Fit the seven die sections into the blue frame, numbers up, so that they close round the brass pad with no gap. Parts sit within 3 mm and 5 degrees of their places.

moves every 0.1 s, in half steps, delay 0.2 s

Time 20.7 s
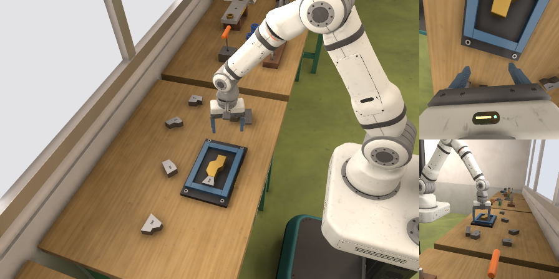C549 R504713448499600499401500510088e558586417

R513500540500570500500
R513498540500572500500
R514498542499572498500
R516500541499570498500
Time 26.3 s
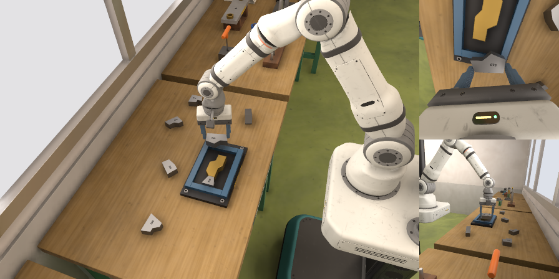C549 R492709434502600501400502496071e553586409

R473496446500432500500
R473496446500432500500
R474496446497432499500
R474498446497432499500
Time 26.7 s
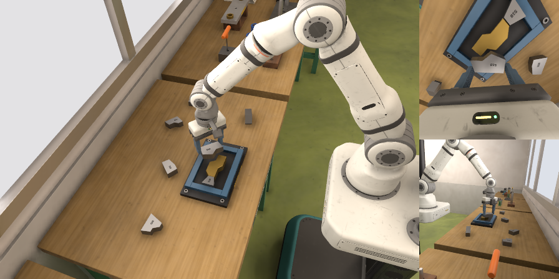C549 R485709421501600501418502443071e550587402

R473500446498434501500
R477504451500438500500
R480504459500448500500
R484502470498462501500
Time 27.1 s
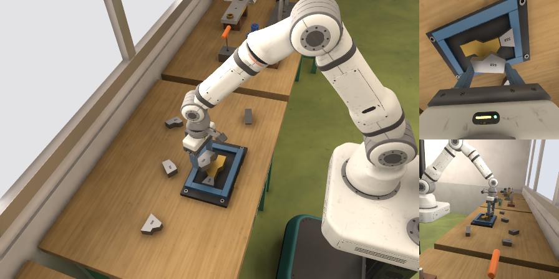C549 R480710411501600500450501413071e547588398

R491502482498478501500
R500500494500490500500
hold
hold
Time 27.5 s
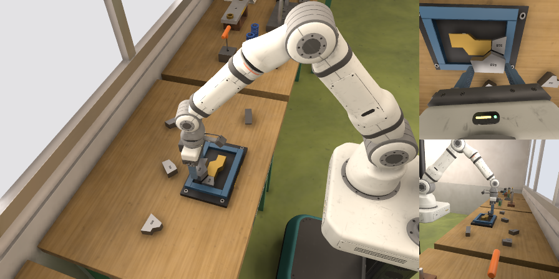C549 R477711404501600500478500402071e544590395

R500496500
hold
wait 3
R502500499499502498500
R502502499
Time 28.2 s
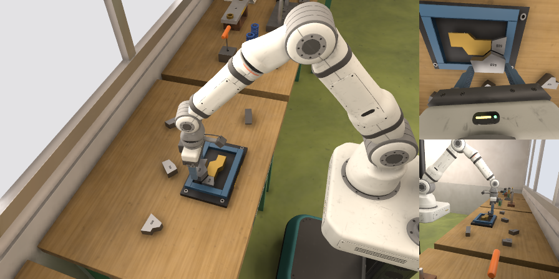C549 R477711404501600500479500402071e544590395

R502506499
R502506499
R502508499
R500508500
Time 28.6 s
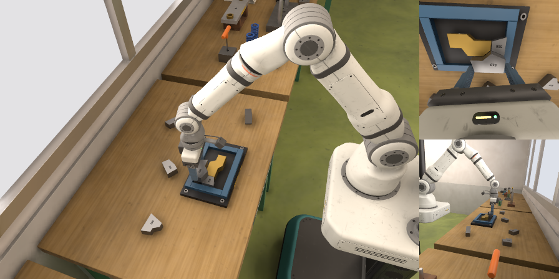C549 R477713404502600500478500402071e543590395

R500508500
R502506499
R502506499
R502508499
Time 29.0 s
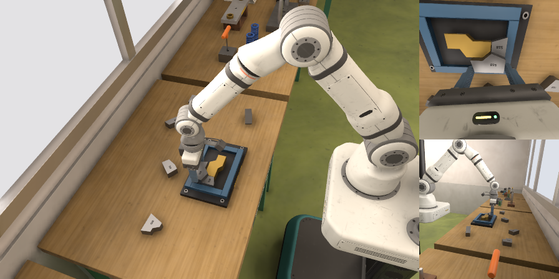C549 R477715404502600500478500402071e542592396

R500508500
R500508500
R502508499
R502504499
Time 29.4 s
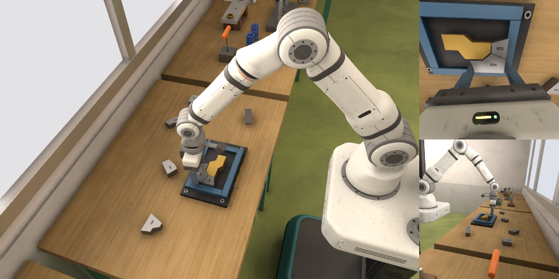C549 R477718404502600500478500402071e541593396

hold
hold
R502490499
R502476499
R500466500
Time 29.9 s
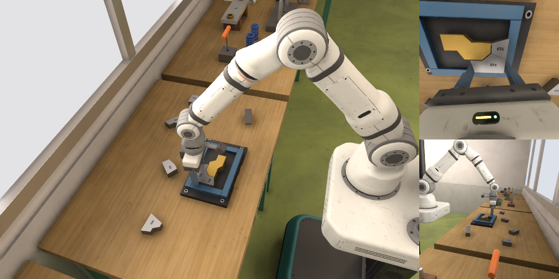C549 R477718404502600500478500402071e540593396

R500464500
R500476500
hold
hold
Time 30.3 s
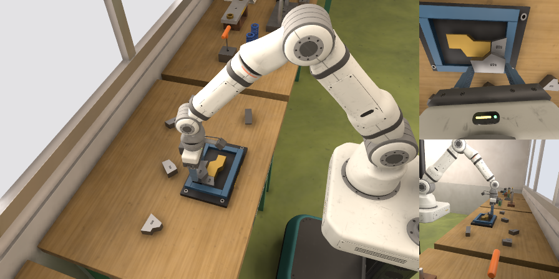C549 R477713404502600500478500402071e543591395

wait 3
R500498500
R500502500
R500504500
R502506499
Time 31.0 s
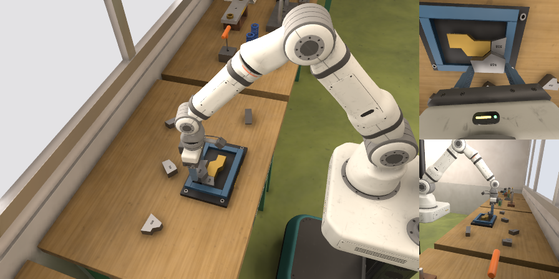C549 R477713404502600500478500402071e543591395

R503508501
R503508501
R500506500
R500506500
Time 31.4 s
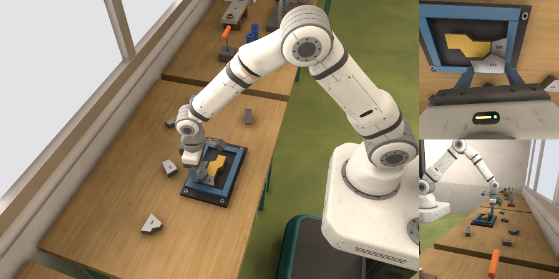C549 R477715404502600500478500402071e542592396

R502506499
R502506499
R502506499
R500506500
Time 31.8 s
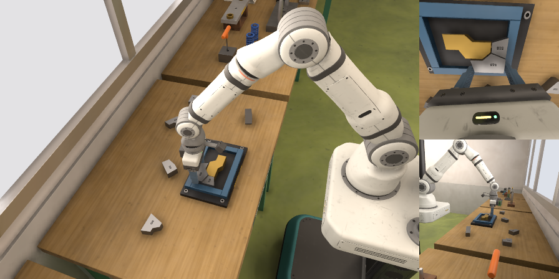C549 R477717404502600500478500402071e541592396

R500504500
hold
hold
R500496500
hold
